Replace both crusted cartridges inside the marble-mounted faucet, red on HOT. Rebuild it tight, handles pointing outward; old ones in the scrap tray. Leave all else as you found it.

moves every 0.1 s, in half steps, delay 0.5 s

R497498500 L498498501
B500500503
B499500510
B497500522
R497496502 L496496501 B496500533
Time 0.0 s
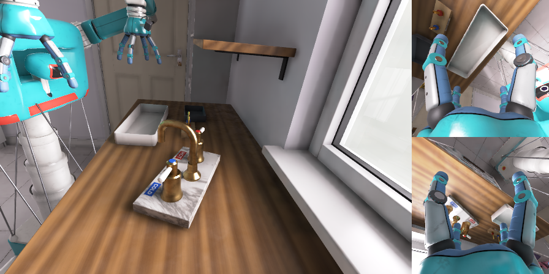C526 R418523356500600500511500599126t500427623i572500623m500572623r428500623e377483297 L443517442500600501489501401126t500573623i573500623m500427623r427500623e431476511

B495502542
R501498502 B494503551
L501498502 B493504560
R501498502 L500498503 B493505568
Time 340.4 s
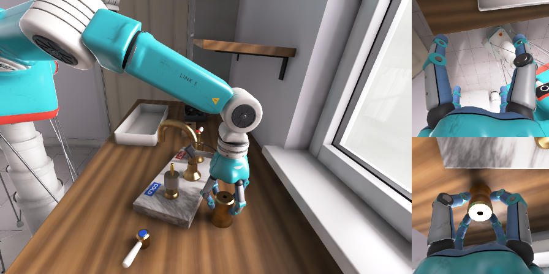C526 R519578338500600500588500548047t500470623i531500623m500531623r468500623e452497336 L394517506500600500567501425126t500573623i573500623m500427623r427500623e334476542

R500478500t500519492i474500487m500474488r525500488
R497456500500498500500t500515494i478500490m500479491r520500491
R486436501500492500500t500516493i477500489m500477490r522500490
R477424506502484499500t500517492i476500488m500476489r523500489
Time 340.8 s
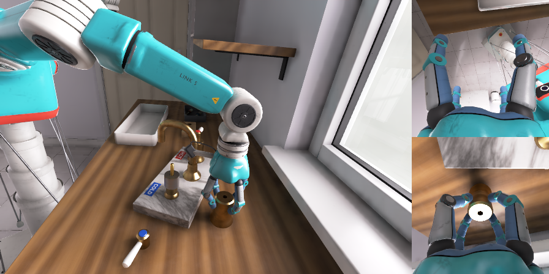C526 R519578338500600500588500548043t500473624i527500624m500529624r471500624e451497336 L394517506500600500567501425126t500573623i573500623m500427623r427500623e334476542

R465430510500476500500
R456444512500470500500
R454452513500466500500
R452456513500466500500
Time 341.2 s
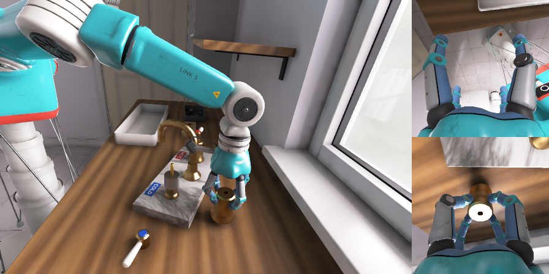C526 R519574338499600500588501548039t500474623i525500623m500527622r473500623e451496335 L395517506500600500567501425126t500573623i573500623m500427623r427500623e334476542

R453456514500466500500
R454456513500466500500
R454456513500468500500e463496473
R453456514500468500500e463500473
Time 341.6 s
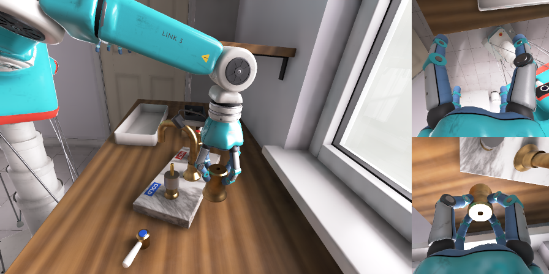C526 R511559341500600500576500565039t500475623i525500623m500527622r473500623e440487326 L395517506500600500567501425126t500573623i573500623m500427623r427500623e334476542

R453460514501466502500
R453468512500468503500
R462492510500472500500
R471518508500478500500
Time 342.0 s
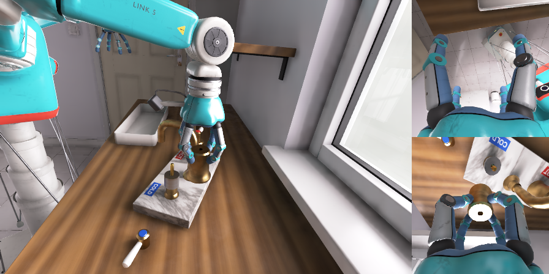C526 R501550344501600500556500583039t500475623i525500623m500527622r473500623e431484319 L395517506500600500567501425126t500573623i573500623m500427623r427500623e334476542

R482534504
R496542501
R500544500
R499544498
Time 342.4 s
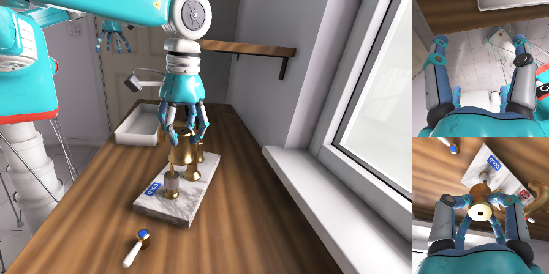C526 R492543347500600500537500593039t500475623i525500623m500527622r473500623e426484316 L394517506500600500567501425126t500573623i573500623m500427623r427500623e334476542

R499544498
R499542498
R500536500
R500528500
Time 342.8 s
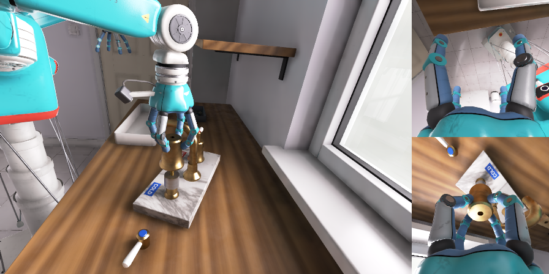C526 R488550348500600500528500596039t500475623i525500623m500527622r473500623e424484315 L394517506500600500567501425126t500573623i573500623m500427623r427500623e334476542

R499520498
R499514498
R499506498500498500500
hold
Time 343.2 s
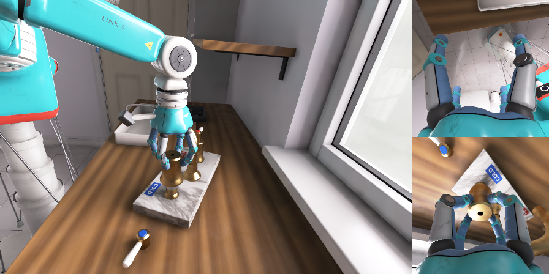C526 R488561348500600500528500596039t500475623i525500623m500527622r473500623e426484316 L394517506500600500567501425126t500573623i573500623m500427623r427500623e334476542

hold
R498506501
R500516500
R499518498
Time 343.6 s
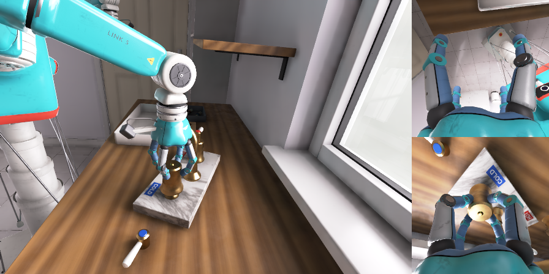C526 R488566348500600500528500596039t500475623i525500623m500527622r473500623e428484317 L394517506500600500567501425126t500573623i573500623m500427623r427500623e334476542

R499518498t500513495i481500492m500482493r518500493
Rt500504499i493500498m500493498r506500498
Rt500499500i501500500m500501500r499500500
Rt500498500i502500500m500502500r498500500
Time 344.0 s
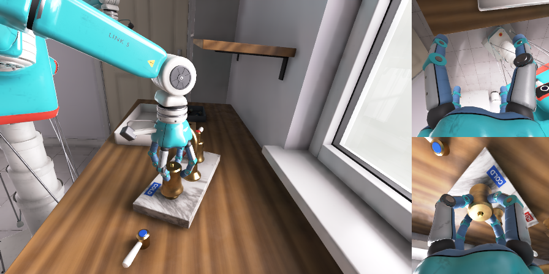C526 R488567348500600500527500596039t500475623i525500623m500527622r473500623e428484317 L394517506500600500567501425126t500573623i573500623m500427623r427500623e334476542

Rt500497500i503500500m500503500r497500500
Rt500496500i504500500m500504500r496500500
Rt500490500i511500500m500510500r490500500
Rt500491500m500508500r492500500
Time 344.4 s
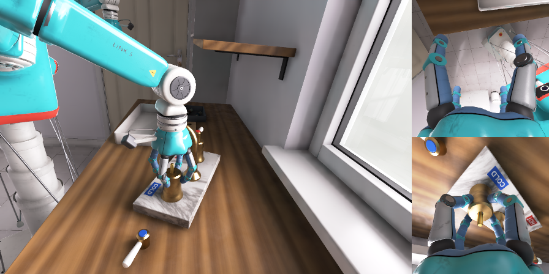C526 R488571348500600500527500596040t500474623i526500623m500528623r472500623e430485318 L394517506500600500567501425126t500573623i573500623m500427623r427500623e334476542

hold
hold
Rt500499500
hold
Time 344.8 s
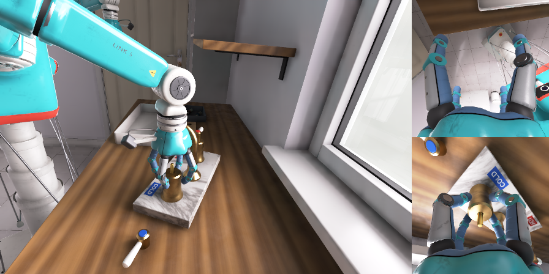C526 R488571347500600500527500596048t500470623i530500623m500531623r468500623e430485318 L394517506500600500567501425126t500573623i573500623m500427623r427500623e334476542

hold
R500474500
R498448501
R497432500e478502485
R498426497t500504500i496500500m500496500r504500500
R494440487500490500500t500505500i495500500m500495500r505500500
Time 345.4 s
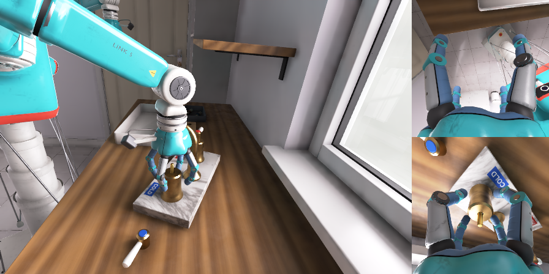C526 R488571348500600500527500596063t500462623i539500623m500538623r461500623e430485318 L394517506500600500567501425126t500573623i573500623m500427623r427500623e334476542

R490462472500478500500t500505500i495500500
R487492462500470500500t500505500i495500500m500496500r505500500
R485518458500466500500t500502500i497500500m500498500r502500500
R484532457500464500500t500507498i489500497m500490498r511500498
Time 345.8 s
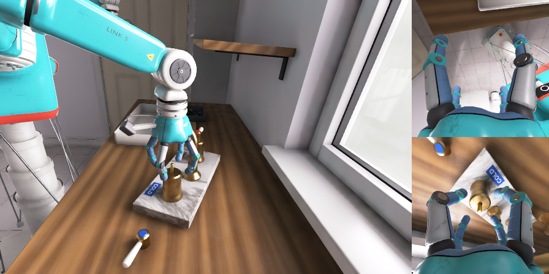C526 R488560348500600500527500596063t500462623i539500623m500538623r461500623e425485315 L394517506500600500567501425126t500573623i573500623m500427623r427500623e334476542

R485534456500464500500t500502500i497500500m500498500r503500500
R485534456498466501500t500508498i489500497m500490497r511500497
R485534456498466501500t500498501i503500501m500502501r497500501
R485534456500464500500
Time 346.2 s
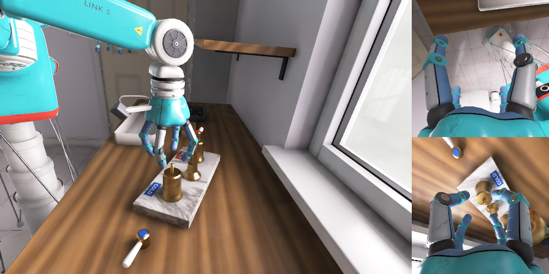C526 R486554342500600500513500599053t500467623i534500623m500534623r466500623e421484313 L394517506500600500567501425126t500573623i573500623m500427623r427500623e334476542

R484534457500464500500
R485534458499466498500
R487536462499470498500
R490536472500478500500
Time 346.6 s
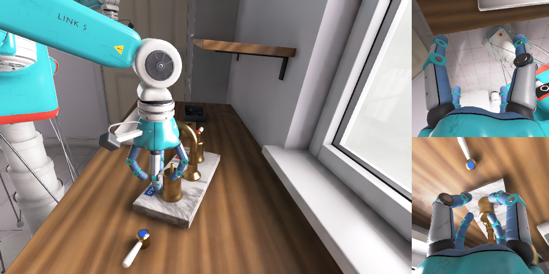C526 R483562333500600500486500599043t500472622i527500622m500528622r473500622e417484311 L394517506500600500567501425126t500573623i573500623m500427623r427500623e334476542

R494530482500486500500
R497516492500492500500
hold
hold
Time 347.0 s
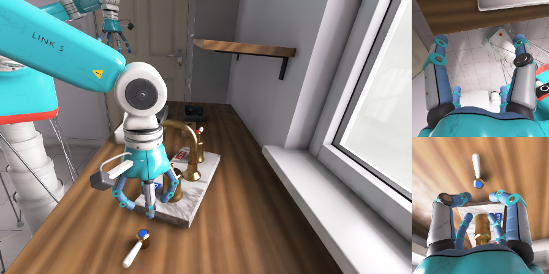C526 R480570324500600500460500592047t500470623i530500623m500530623r470500623e415485310 L394517506500600500567501425126t500573623i573500623m500427623r427500623e334476542

R499518498500506500500
R500540497500512500500e521510507
R502544496
R502538499t500504500i496500500m500496500r504500500
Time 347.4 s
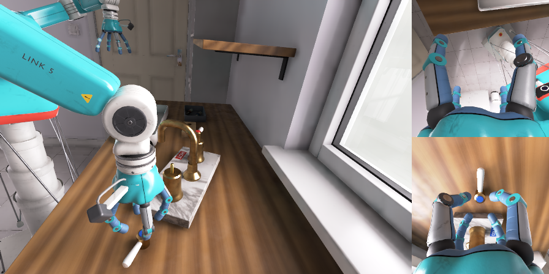C526 R479577319500600500449500586047t500470623i530500623m500530623r469500623e416486310 L394517506500600500567501425126t500573623i573500623m500427623r427500623e334476542

R500524500t500505500r505500500e523496513
Rt500505500i496500500m500495500r505500500e515494509
R497500500t500505500i496500500m500495500r505500500
Rt500505500i496500500m500495500r505500500
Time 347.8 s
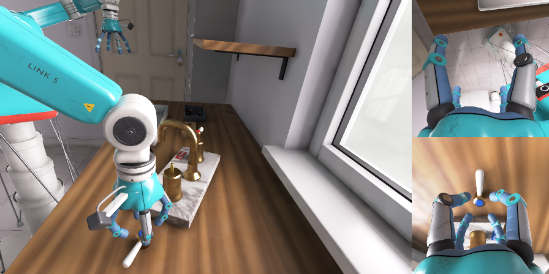C526 R478581319500600500453500588047t500470623i530500623m500530623r469500623e419487311 L394517506500600500567501425126t500573623i573500623m500427623r427500623e334476542

Rt500505500i496500500m500495500r505500500
R500498500t500505500i496500500m500495500r505500500
Rt500505500i496500500m500495500r505500500
Rt500505500i496500500m500495500r505500500
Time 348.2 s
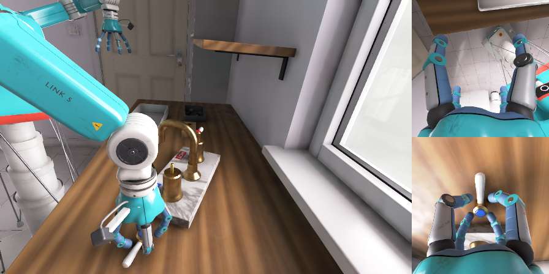C526 R479587319500600500454500589039t500474623i527500623m500527623r473500623e423487313 L394517506500600500567501425126t500573623i573500623m500427623r427500623e334476542

Rt500505500i495500500m500495500r505500500
Rt500500499i495500500m500499500r506500500
Rt500499499i495500500m500500499r501500499
Rt500504499i498500499m500495498r504500498
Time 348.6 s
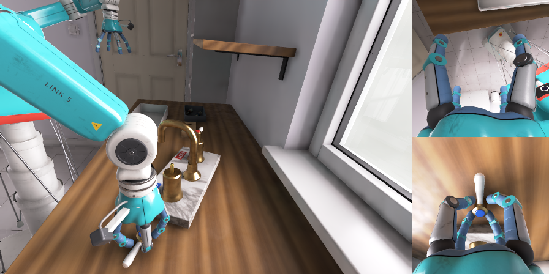C526 R479587319500600500454500589028t500480623i523500623m500521623r479500623e423487313 L394517506500600500567501425126t500573623i573500623m500427623r427500623e334476542

Rt500508497i493500496m500490496r509500495
Rt500510496i489500494m500486494r514500494
Rt500508496i491500495m500488495r511500495
Rt500507497i491500496r510500496
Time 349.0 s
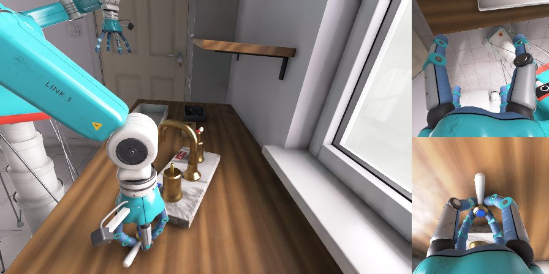C526 R479587319500600500454500589023t500483623i518500624m500519624r483500624e423487313 L394517506500600500567501425126t500573623i573500623m500427623r427500623e334476542

hold
R499494498
R499476498
R498456501
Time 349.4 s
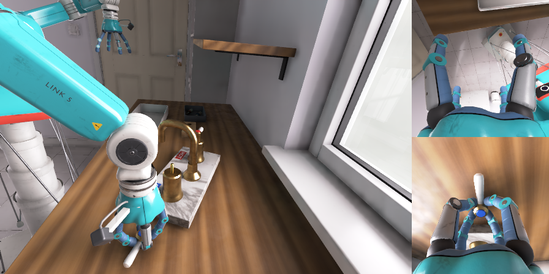C526 R479588319500600500454500589020t500485623i517500623m500518623r484500623e423487313 L394517506500600500567501425126t500573623i573500623m500427623r427500623e334476542

R502438512
R507426522
R513426538t500509496i489500495m501486494r511500494
R517428553t500510496i488500495r513500494
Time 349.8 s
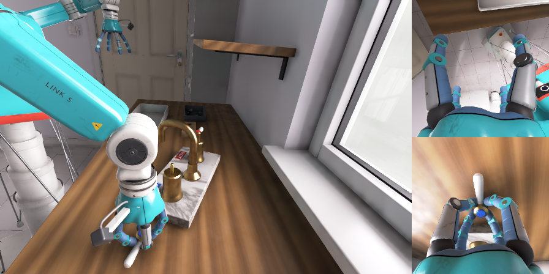C526 R479587319500600500454500589020t500485623i517500623m500518623r484500623e422486313 L395517506500600500567501425126t500573623i573500623m500427623r427500623e334476542

R520432561500498500500t500510495i487501494m501485493
R521434565m501485493
R522438567i488501494m501484493r513501494
R522446567i488501494m501485493r513501494
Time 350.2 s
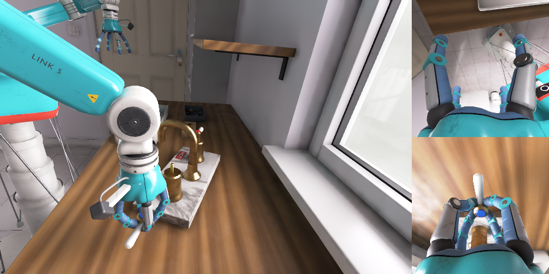C526 R479575321500600500454500589020t500485623i517500623m500518623r484500623e417484311 L394517506500600500567501425126t500573623i573500623m500427623r427500623e334476542

R519472556500498500500
R514500543
R507516522
R502522506
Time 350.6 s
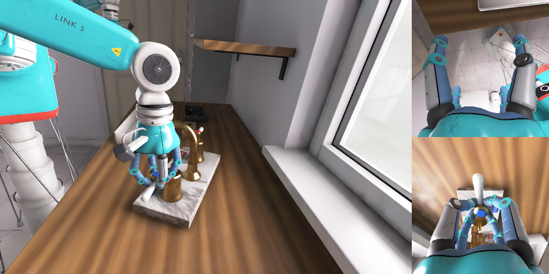C526 R484559336500600500453500588019t500485623i517500623m500518623r484500623e419483313 L394517506500600500567501425126t500573623i573500623m500427623r427500623e334476542

R499520498i488501495m501484493r513501494
R499514498t500510495i488501495m501484493r513501494
R499508498i488501495m501484492r513501494
Ri488501495m501484492r513501494
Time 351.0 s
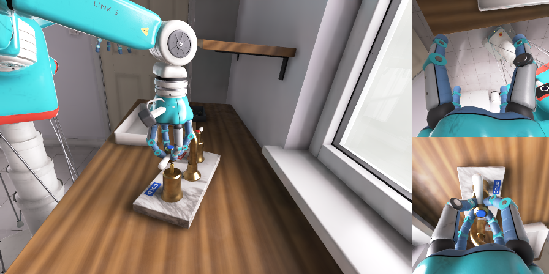C526 R488554347500600499452501588019t500485623i517500623m500518623r484500623e424483315 L394517506500600500567501425126t500573623i573500623m500427623r427500623e334476542

R498498501i488501494m501484492r513501494
Ri488502494m502484492r513501494
Ri488502494m502484492r513502494
R500502500501504502500i489502495m502484492r513502494
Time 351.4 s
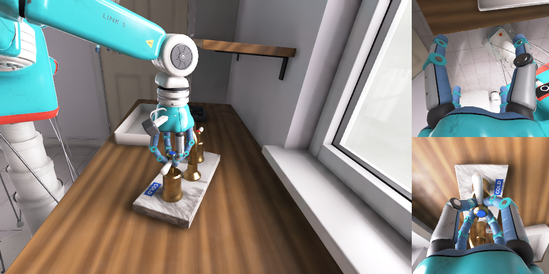C526 R488559347500600499452501588019t500485623i517500623m500518623r484500623e426483316 L394517506500600500567501425126t500573623i573500623m500427623r427500623e334476542

R500508500501508502500i489502495m502484492r513502494
R500510500500510500500i489502495m502484492r513502494
R498510501499512498500i488502495m502484492r513502494
R498510501502510499500i488502495m502484492r512502494
